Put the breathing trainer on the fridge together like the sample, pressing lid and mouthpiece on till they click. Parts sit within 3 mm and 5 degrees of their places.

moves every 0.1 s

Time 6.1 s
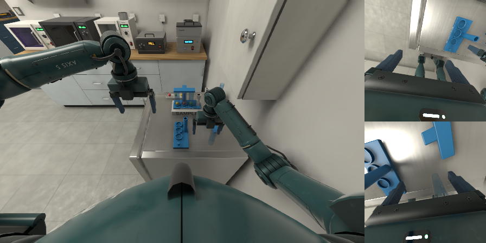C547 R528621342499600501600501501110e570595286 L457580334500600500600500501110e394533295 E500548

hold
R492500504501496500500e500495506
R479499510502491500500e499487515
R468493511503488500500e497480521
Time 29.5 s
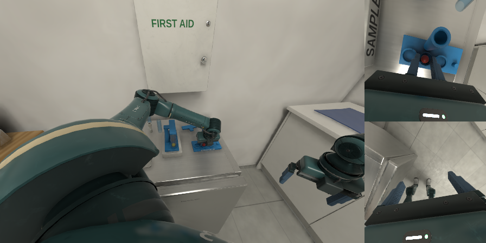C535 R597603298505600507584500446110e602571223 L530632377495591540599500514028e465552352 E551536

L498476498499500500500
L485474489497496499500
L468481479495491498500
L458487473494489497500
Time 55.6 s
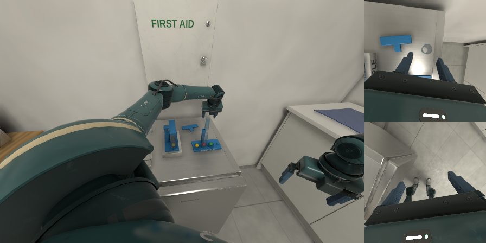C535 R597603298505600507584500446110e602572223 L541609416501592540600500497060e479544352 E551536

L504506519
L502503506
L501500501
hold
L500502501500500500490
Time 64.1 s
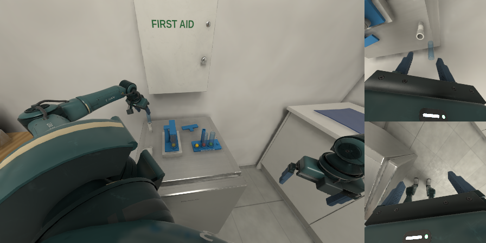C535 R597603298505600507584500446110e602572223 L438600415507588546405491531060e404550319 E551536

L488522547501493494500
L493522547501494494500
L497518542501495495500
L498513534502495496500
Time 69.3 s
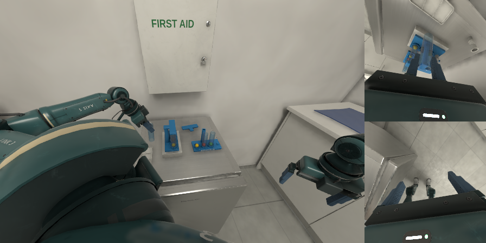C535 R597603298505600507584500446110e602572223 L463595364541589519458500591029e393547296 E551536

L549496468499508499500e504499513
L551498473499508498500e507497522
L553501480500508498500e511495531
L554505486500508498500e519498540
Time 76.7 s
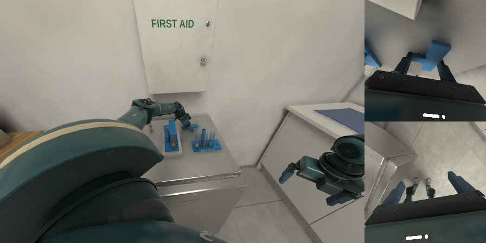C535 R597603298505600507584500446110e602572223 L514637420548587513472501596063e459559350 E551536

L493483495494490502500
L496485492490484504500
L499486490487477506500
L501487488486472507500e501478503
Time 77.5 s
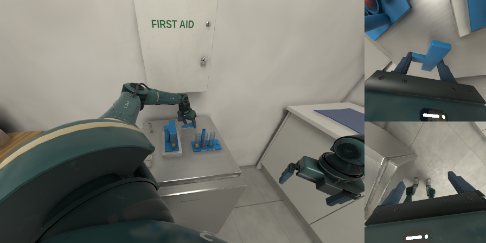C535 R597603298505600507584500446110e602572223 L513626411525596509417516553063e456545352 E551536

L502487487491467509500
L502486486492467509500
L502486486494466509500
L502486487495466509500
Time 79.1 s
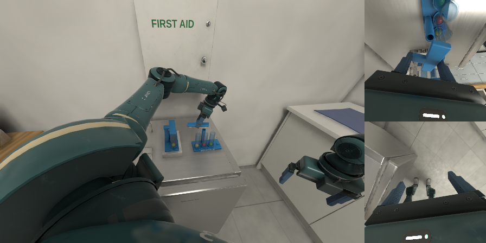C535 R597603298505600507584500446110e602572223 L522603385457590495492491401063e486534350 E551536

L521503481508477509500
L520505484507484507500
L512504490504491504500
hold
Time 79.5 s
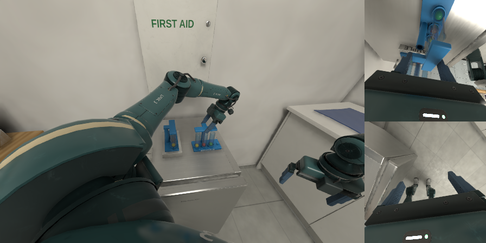C535 R597603298505600507584500446110e602572223 L528605380450587494512500401063e493535348 E551536

L500500500
hold
hold
hold
L500506500
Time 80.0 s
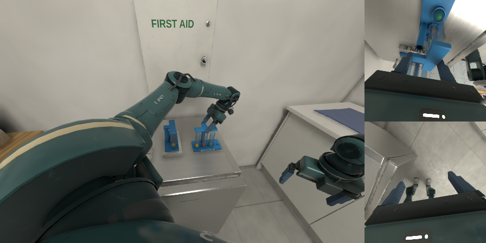C535 R597603298505600507584500446110e602572223 L528605380451587493513500401063e493536348 E551536

L500510500500500501500
L500511500
L500509501
L500508500
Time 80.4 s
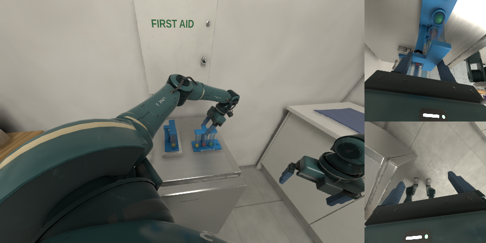C535 R597603298505600507584500446110e602572223 L528609380450586493513500401063e495538347 E551536

L500507500
L500505500
hold
hold
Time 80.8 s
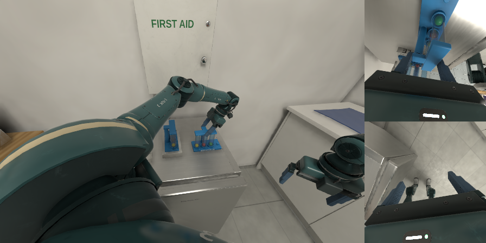C535 R597603298505600507584500446110e602572223 L529611380450586493513500401063e496539347 E551536

L499504500
L499507500
L498510500
L498512500
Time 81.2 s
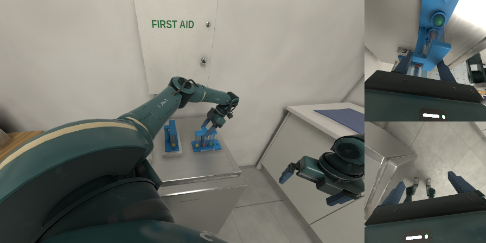C535 R597603298505600507584500446110e602572223 L529611381450586493513500401063e496540347 E551536

L498512500
hold
L498507500
L498502500
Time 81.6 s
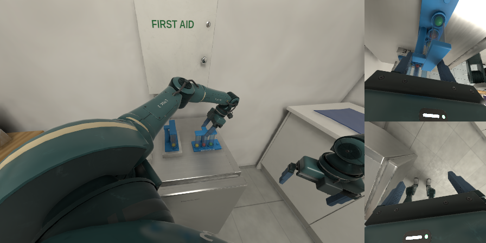C535 R597603298505600507584500446110e602572223 L529611380450586493513500401063e496540347 E551536

L498497500
L498493500
L498492500
hold
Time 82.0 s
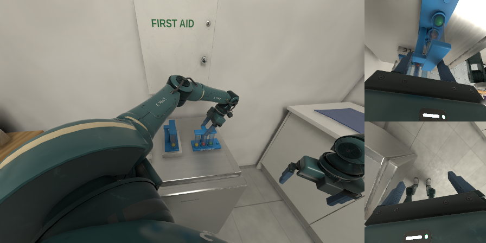C535 R597603298505600507584500446110e602571222 L528610380450586493513500401063e495538347 E551536

hold
hold
hold
L501502499
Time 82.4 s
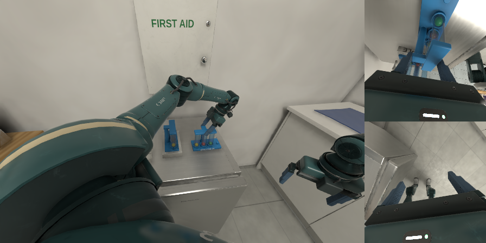C535 R597603298505600507584500446110e602571222 L528610380450586493513500401063e495538347 E551536

L501505499500500500514
L500504499500500500510
hold
hold
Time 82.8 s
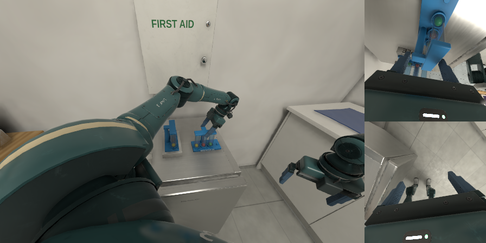C535 R597603298505600507584500446110e602572223 L528611380450586493513500401073e495539347 E551536

hold
L500501500
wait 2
L500489500
L498478501500500499500
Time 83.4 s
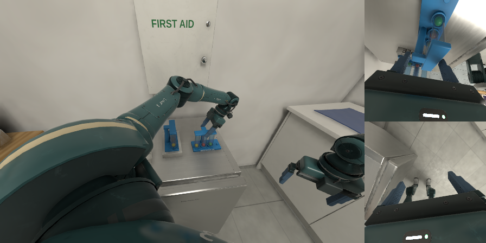C535 R597603298505600507584500446110e602572223 L528610380450586493513500401073e495538347 E551536

L489471502499502495500
L477472503498504490500
L465477505497505487500
L457483505497505486500
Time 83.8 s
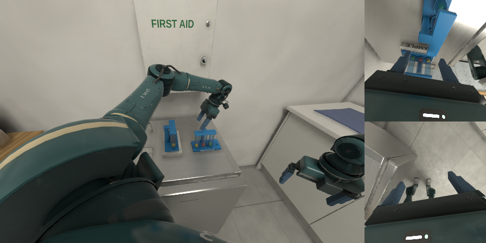C535 R597603298505600507584500446110e602572223 L520598381461592494508497400073e477530351 E551536

L454488505498505486500e429494500
L452490505498505487482
L451492505499505489500
L451494506499505489500
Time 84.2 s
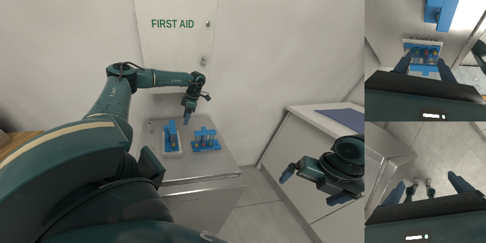C535 R597603298505600507584500446110e602572223 L500594383479598494499494400061e447530349 E551536

L452496507499505489500
L451497507499505489500
L451500507500505489500
L451503507500505490500
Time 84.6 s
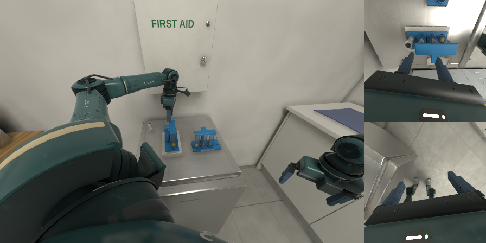C535 R597603298505600507584500446110e602572223 L476593386498600495489495401055e421543337 E551536

L452507509500504490500
L453511510500504491500
L454517511501504492500e480521480
L457521514501503492500
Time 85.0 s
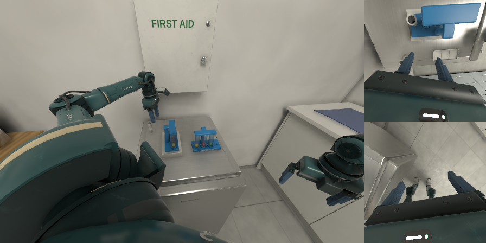C535 R597603298505600507584500446110e602572223 L459597390509599495484496401055e413549330 E551536

L462525520501503493500
L467527527500503495500
L475527534500502496500
L482526538501501497500
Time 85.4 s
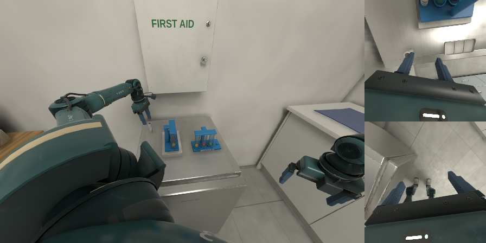C535 R597603298505600507584500446110e602572223 L444610402519598494479498402055e418546335 E551536

L489521536
L495516530502500499500
Re500500499 L500509518e526496517
hold
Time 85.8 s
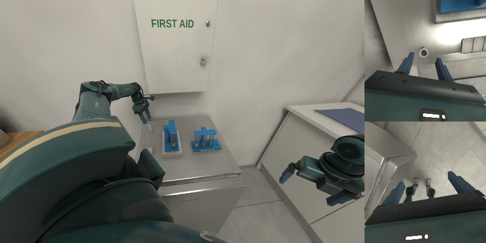C535 R597603298505600507584500446110e602572223 L441615412521598495479500402055e429542342 E551536

hold
hold
hold
hold
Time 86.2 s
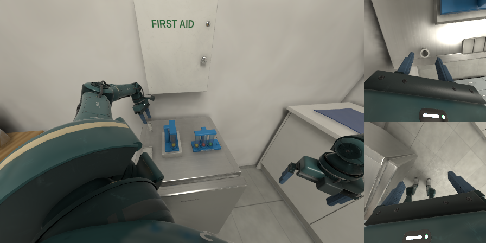C535 R597603298505600507584500446110e602572223 L442616412521598496479500402055e429542342 E551536

hold
hold
hold
L503510500500501500490
L506519500
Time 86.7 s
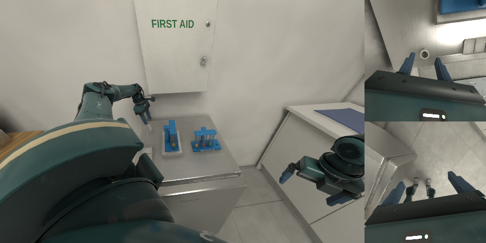C535 R597603298505600507584500446110e602572223 L442618412521598495478500402046e430542343 E551536

L506522500
Re500500500 L504521500e507510503
L502518500
L501514499
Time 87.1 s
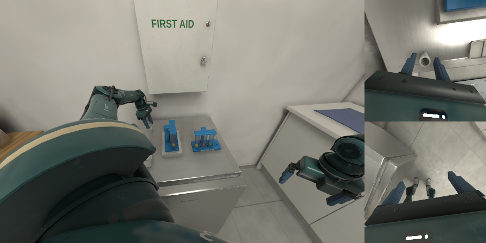C535 R597603298505600507584500446110e602572223 L444627412521598495479500402045e434546344 E551536

L501507500
hold
hold
L500500500500499500470
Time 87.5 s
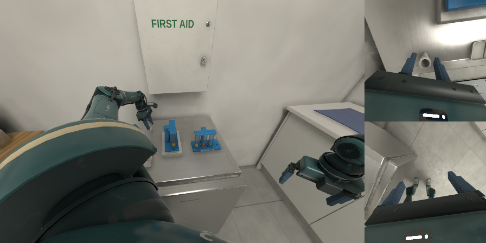C535 R597603298505600507584500446110e602572223 L444628412521598495479500402045e434547345 E551536

hold
hold
hold
hold
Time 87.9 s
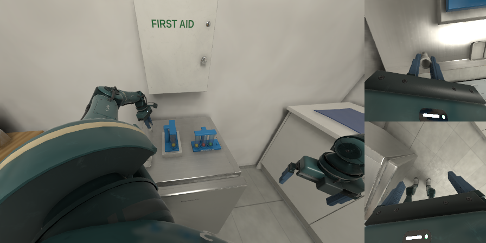C535 R597603298505600507584500446110e602572223 L444628412521598496479500402024e434547345 E551536

hold
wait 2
L500489500500501500500
L500478499
L498464497500503501500
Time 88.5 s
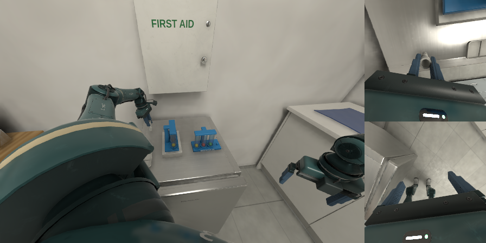C535 R597603298505600507584500446110e602572223 L444622412520598495478500402024e431545344 E551536

L494456493501505501500
L488453485502510501500
L481457476502515501500
L474466468503520502500
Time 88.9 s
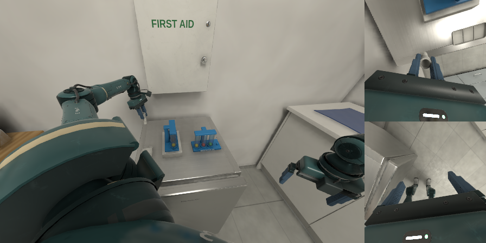C535 R597603298505600507584500446110e602572223 L438603405518598496462503408024e418544335 E551536

L469476462503523503500
L466486458503525503500e467518461
L465494456503527503500
L469500453503529503500
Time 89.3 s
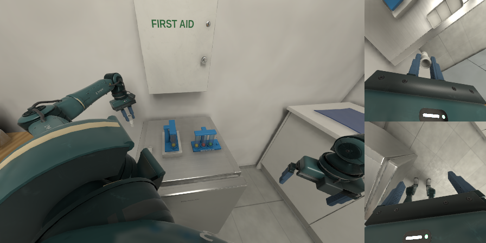C535 R597603298505600507584500446110e602572223 L424597387512599497431506428024e404551318 E551536

L476502450503531503500
L493501450502533503500
L512499452502534503500e484494464
L529497458501531503500e490493476
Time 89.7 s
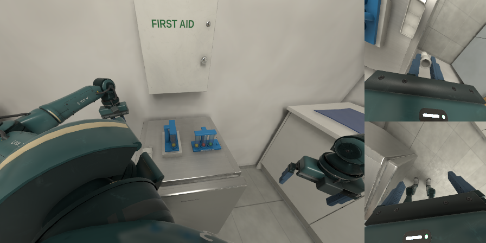C535 R597603298505600507584500446110e602572223 L426597365504600497404503473024e394551298 E551536

L541496465500528503500e496497490
L547496471500525503500e501499503
L550495476499522502500e503488513
L552495478499519501500e506484520
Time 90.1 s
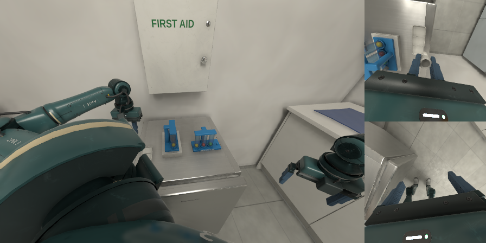C535 R597603298505600507584500446110e602572223 L446595354499600497400499505024e395548302 E551536

L554495480499518501500
L555495483499516501500
L554495485499515501500
L554494486499514501500
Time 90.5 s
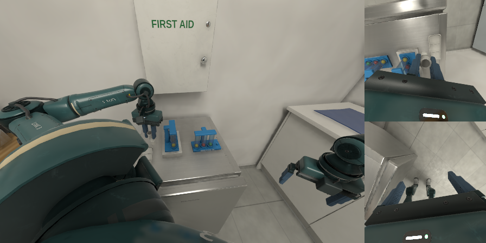C535 R597603298505600507584500446110e602572223 L466593349496600497403497525024e400545314 E551536

L554494487499514501500
L554494488499513501500
L554494489499513501500
L555495490499513501500
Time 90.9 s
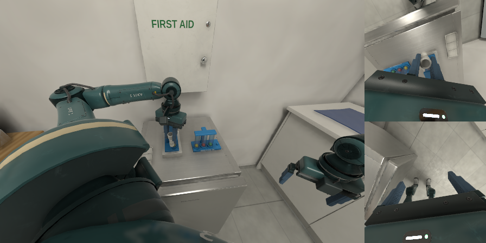C535 R597603298505600507584500446110e602572223 L489590344493600496410496544024e416542333 E551536

L555495492499513501500
L555496493499513501500e556492531
L554497494499514501500e558491526
L555499496499514501500e559490520
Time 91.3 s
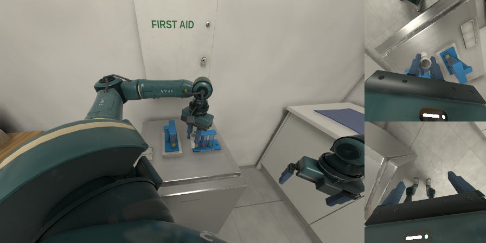C535 R597604298505600507584500446110e602572223 L512589341490599496421495561024e440539347 E551536

L555501498499515501500e560493515
L555502503499516501500
L554505506498517501500
L552511511498518502500
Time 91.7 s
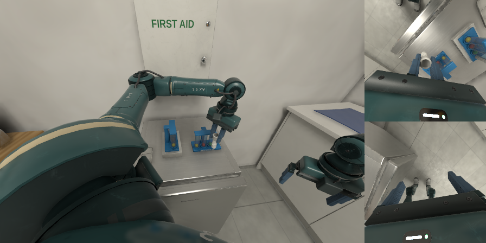C535 R597603298505600507584500446110e602572223 L536590343487599496438495578024e465537352 E551536

L549514517498519502500
L542520525498520501500
L533525533498520501500
L522530540498518501500
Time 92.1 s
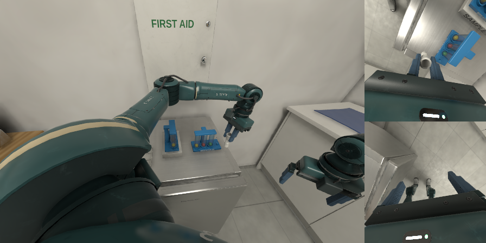C535 R597603298505600507584500446110e602572223 L552599354482598496462497593024e486540350 E551536

L513532544498517501500
L503533546498515501500
L495533546498513501500
L491529541499510501500
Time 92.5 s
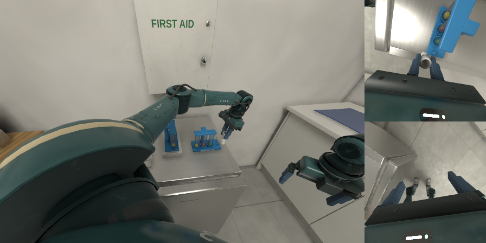C535 R597603298505600507584500446110e602572223 L553612372480598496482500598024e495546347 E551536

L491523533500507501500
L494514519500504500500
L496506508
hold
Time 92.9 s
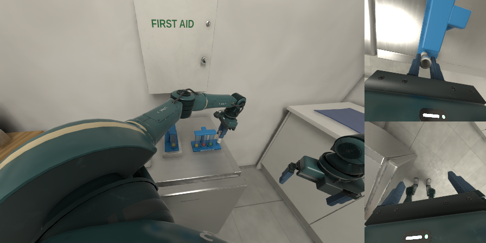C535 R597603298505600507584500446110e602572223 L552617379479598497487501599024e498550346 E551536

hold
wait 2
L498506500
L496512501
L497513501
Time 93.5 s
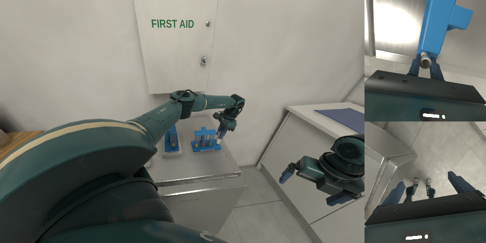C535 R597603298505600507584500446110e602572223 L551620379479598497487500599024e498551346 E551536

L498510501
L500506500501500500500
hold
hold
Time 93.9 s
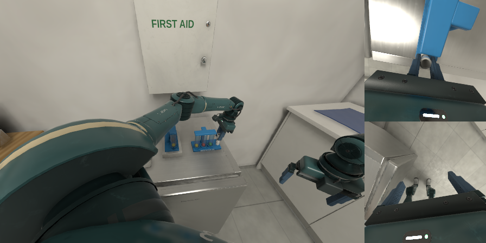C535 R597603298505600507584500446110e602572223 L550622380479598498487500599024e498552346 E551536

hold
L500505500
L500509500
L500511500
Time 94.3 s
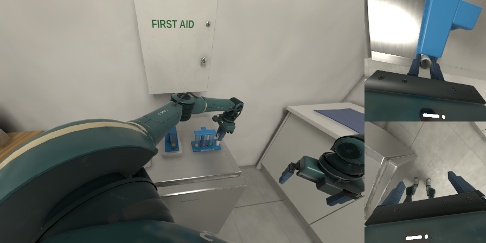C535 R597603298505600507584500446110e602572223 L551623380479598498487499599024e498553346 E551536

L500513500
L500511500
L499510500
L499506500
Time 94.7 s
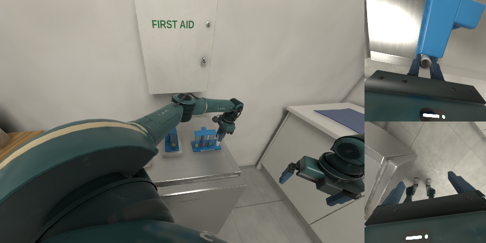C535 R597603298505600507584500446110e602572223 L551624380479598498487499599024e499553346 E551536

L499503500
L499498500
L499494500
hold
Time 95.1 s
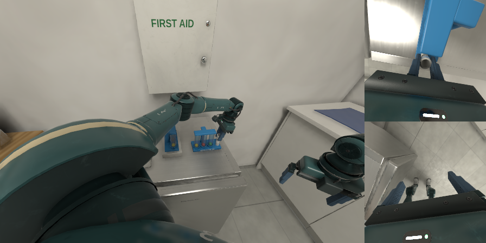C535 R597603298505600507584500446110e602571222 L550623379480598498487500599024e497552345 E551536

L499495500
hold
hold
hold
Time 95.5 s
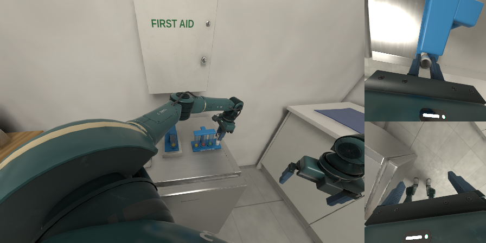C535 R597603298505600507584500446110e602571223 L550622379480598497487500599024e497552346 E551536

L500503500
L500506500500500500514
L500505500500500500510
hold
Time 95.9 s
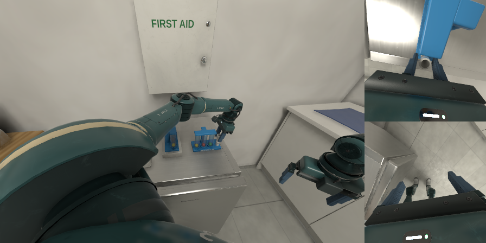C535 R597603298505600507584500446110e602572223 L550624380480598498487500599034e498553346 E551536

L500501499
hold
hold
hold
L500489500
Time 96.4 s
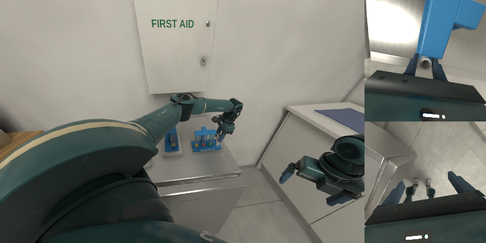C535 R597603298505600507584500446110e602572223 L550624379480598498487500599034e498553346 E551536

L500477500
L501468498
L504466495
L512464486
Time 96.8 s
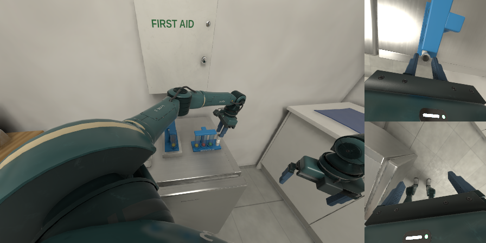C535 R597603298505600507584500446110e602572223 L551612378480598498487500599034e496547347 E551536

L519463476500500501526
Re500500500 L523462470e512479495
L523463469
L520467472499500500500
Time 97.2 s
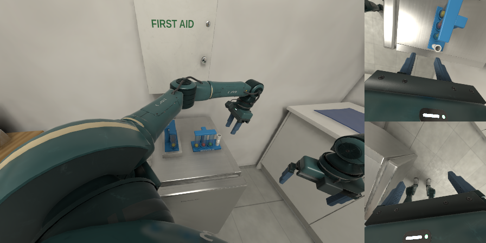C535 R597603298505600507584500446110e602572223 L560596367479598498487499599052e500539345 E551536

L518474476
L511484486
hold
hold
